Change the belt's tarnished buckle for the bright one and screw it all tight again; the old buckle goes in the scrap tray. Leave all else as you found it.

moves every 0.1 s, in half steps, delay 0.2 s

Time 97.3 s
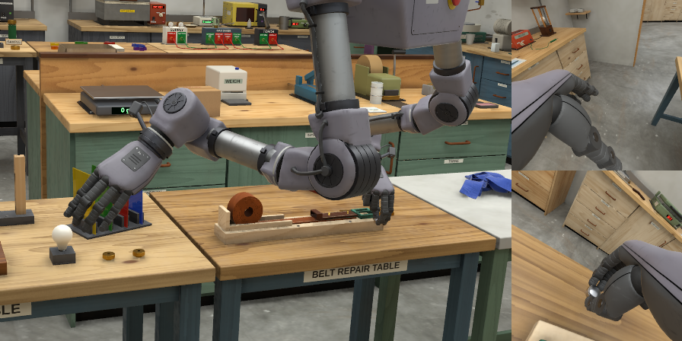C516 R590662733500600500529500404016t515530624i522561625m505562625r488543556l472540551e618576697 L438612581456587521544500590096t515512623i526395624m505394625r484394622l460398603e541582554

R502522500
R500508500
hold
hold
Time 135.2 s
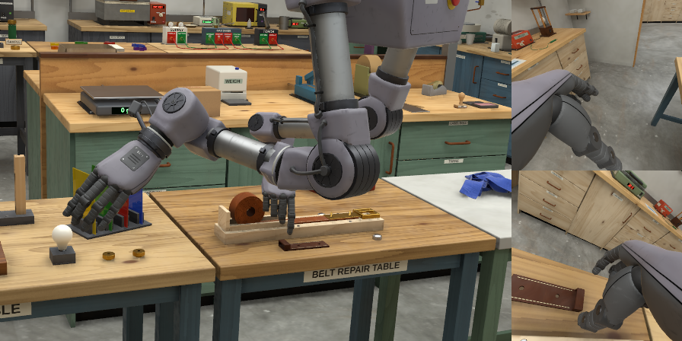C516 R527659707502600498511497401043t515507624i524586626m505544574r489540566l473537559e572584679 L438612582456587521544500590096t515512623i526395624m505394625r484394622l460398603e541582554

hold
hold
hold
hold
R500518500500502500500t500502500i500496500
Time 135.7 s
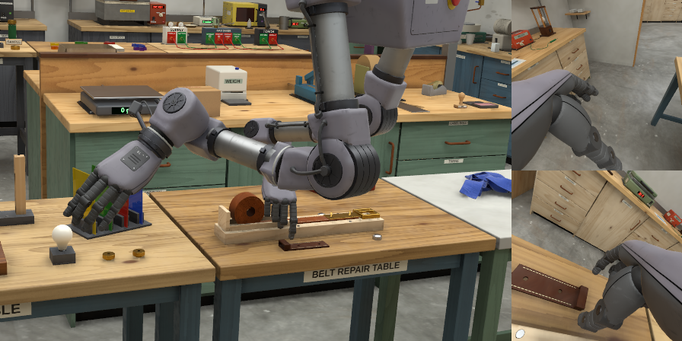C516 R528661707501600498518497402043t515507624i524586626m505544574r489540566l473537559e569583679 L438612582456587521544500590096t515512623i526395624m505394625r484394622l460398603e541582554

R500536500t500503500i500495500
R500542500500502500500t500503500i500495500
R498536502t500503500i500496500
R500520500i500498500
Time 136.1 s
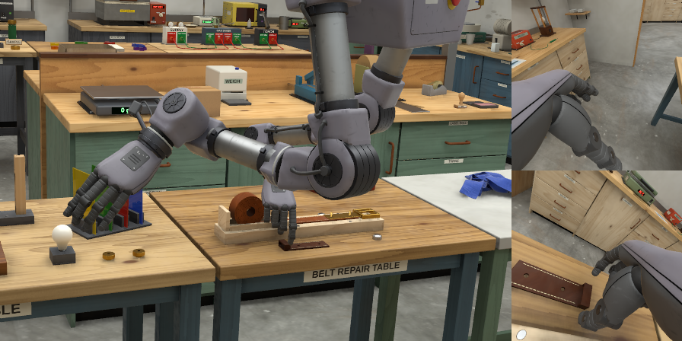C516 R528666707501600497517497402039t515509624i524582626m505544574r489540566l473537559e568583681 L438612582456587521544500590096t515512623i526395624m505394625r484394622l460398603e541582554

R500508500t500503500
Rt500503500
Rt500505500i499493500
Rt499500500i500498500
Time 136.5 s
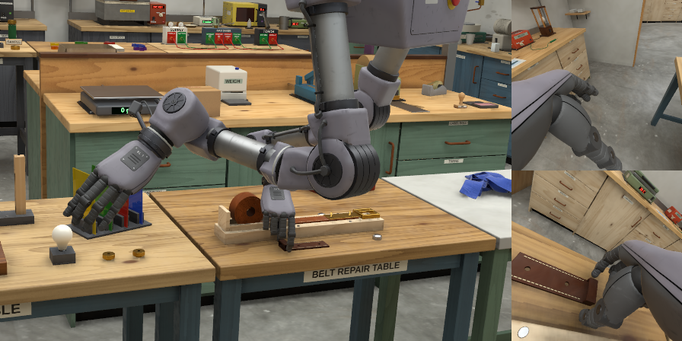C516 R528670707501600498517498401035t515512624i523579626m505544574r489540566l473537559e566582683 L438612582456587521544500590096t515512623i526395624m505394625r484394622l460398603e541582554

Rt500502500i500497500
Rt500504500i500495500
hold
Rt500505500i500495500
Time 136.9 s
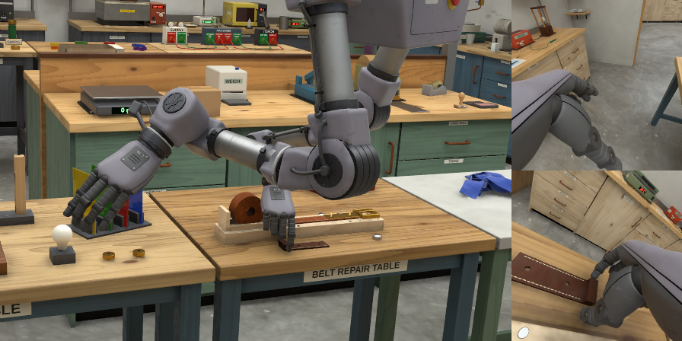C516 R528670707501600498517498401030t515515624i523575626m505544574r489540566l473537559e566582683 L438612582456587521544500590096t515512623i526395624m505394625r484394622l460398603e541582554

Rt500505500i500495500
Rt500505500i500495500
Rt500505499i499495499
Rt501514497i499486496m500500498r500500498l500501498
Rt502523494i498478492m500500497r500500497l500500497
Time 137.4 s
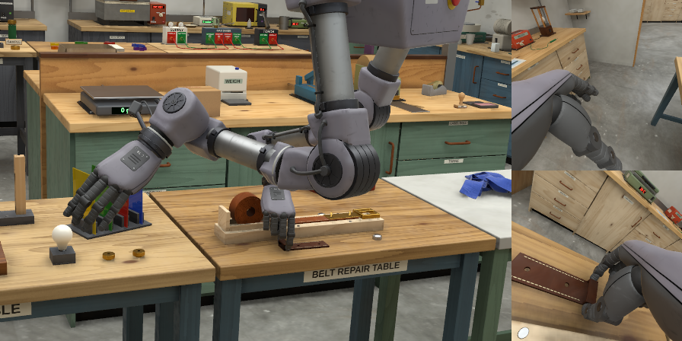C516 R528670707501600498517498401022t515520625i522569626m505544574r489540566l473537559e566582683 L438612582456587521544500590096t515512623i526395624m505394625r484394622l460398603e541582554

R500498500t503524494i498477492m500500497r500500497
R500490500501500496500t504525493i498476491m500500497r500500497l500500498
R498480500503500492500m500500497r500500497l500500498
R498460500i498476491m500500497r500500497l500500498
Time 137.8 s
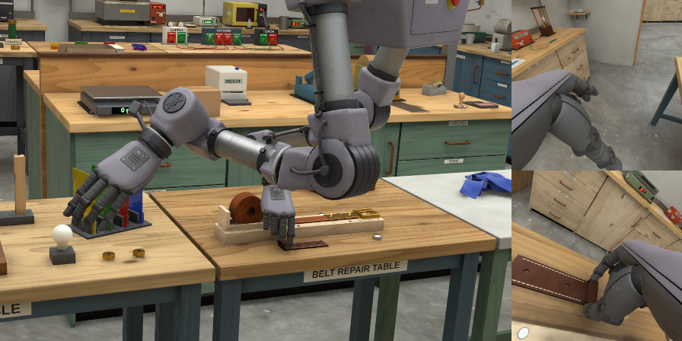C516 R528669707501600498517498401019t513521624i522568625m505544571r489540563l473537556e566582682 L438612582456587521544500590096t515512623i526395624m505394625r484394622l460398603e541582554

R498442500m500500497r500501497l500500498
R502436500
R500442500m500500497r500501498l500501498
R500464498
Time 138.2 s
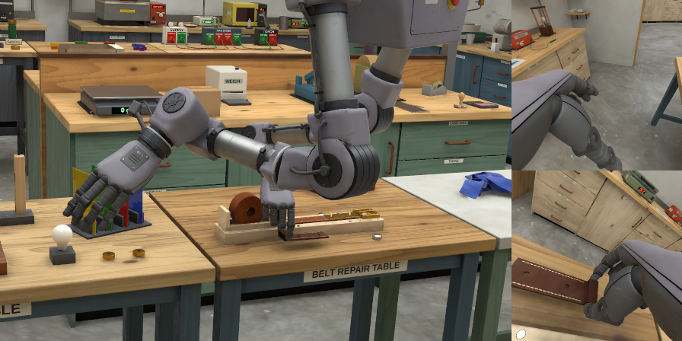C516 R528662707504600499517499401019t513522624i522568625m505544567r489541559l473537554e568583679 L438612582456587521544500590096t515512623i526395624m505394625r484394622l460398603e541582554

Rt506524494i498475491m500500497r500501498l500501498
hold
hold
Rm500501499r500501499l500501499
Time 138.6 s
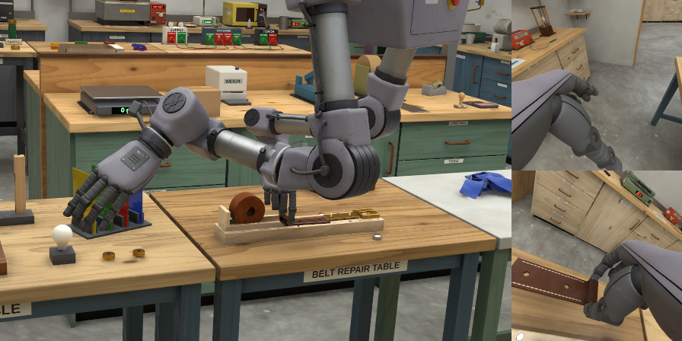C516 R528654707504600499517499401019t513522624i522568625m505544564r488542557l473538552e571584677 L438612582456587522544500590096t515512623i526395624m505394625r484394622l460398603e541582554

hold
R498500502
hold
hold
hold
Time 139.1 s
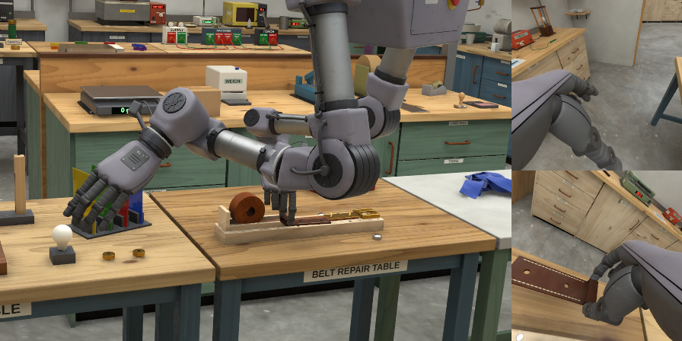C516 R528654707504600499517498401020t514521624i522567625m505545562r488543555l472540551e570584677 L438612582456587521544500590096t515512623i526395624m505394625r484394622l460398603e541582554

Rt505525493i498476491l500499502
R500500502
Rl500498502
Rt504525493l500498502
hold
Rl500499501
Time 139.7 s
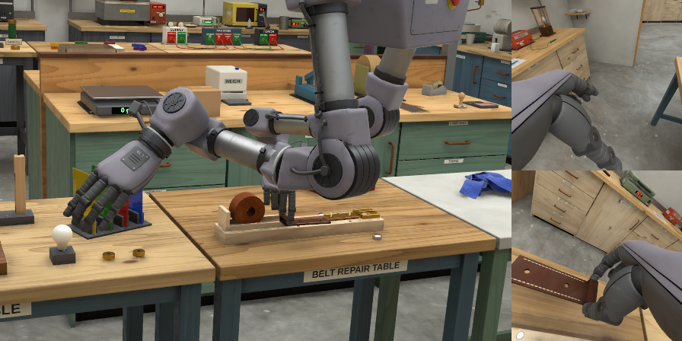C516 R528654707504600499517498401020t515521624i522567625m505545562r488543555l473538553e570584678 L438612582456587521544500590096t515512623i526395624m505394625r484394622l460398603e541582554

hold
hold
hold
R514500521
R529500544
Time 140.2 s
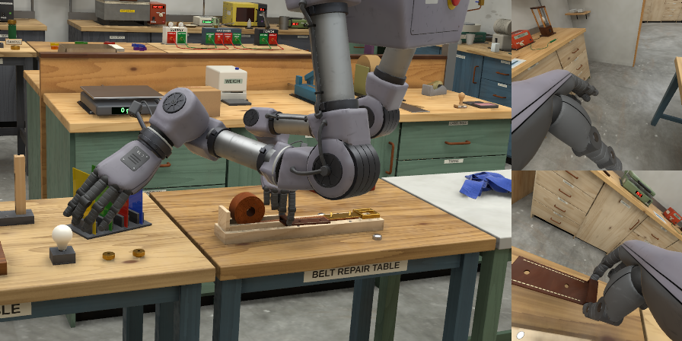C516 R528654707504600499517499401020t514521624i522567625m505545562r488543555l473537554e570584678 L438612582456587521544500590096t515512623i526395624m505394625r484394622l460398603e541582554

R546500569500498498500
R554500583
R559500590
R560500592
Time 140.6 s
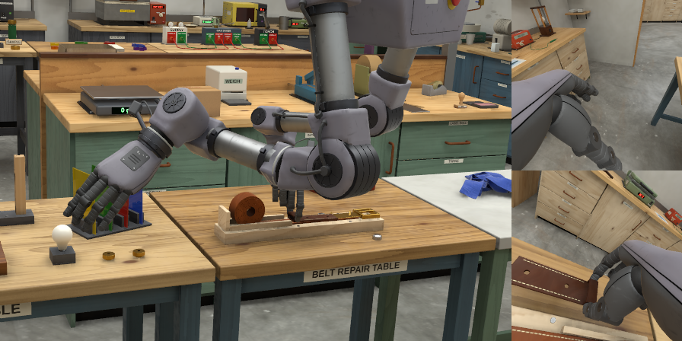C516 R534654717505600499518498402020t514521624i522567625m505545562r488543555l473537554e573583684 L438612582456587522545500590096t515512623i526395624m505394625r484394622l460398603e541582554

R555500587500498500500
R552502581
R540506560502498498500
R526512537
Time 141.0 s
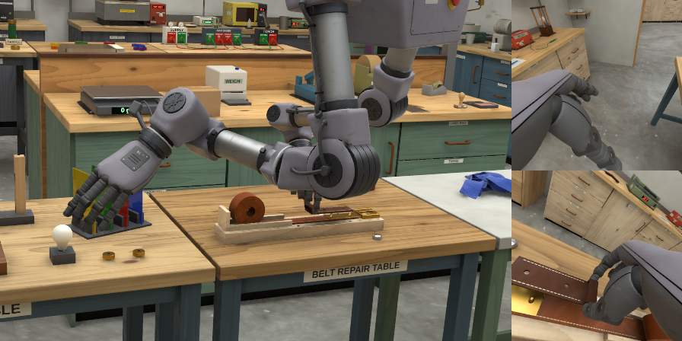C516 R546654736505600499518498402020t514521624i522567625m505545562r488543555l473537554e578580698 L438612582456587522545500590096t515512623i526395624m505394625r484394622l460398603e541582554

R510512514
hold
hold
hold
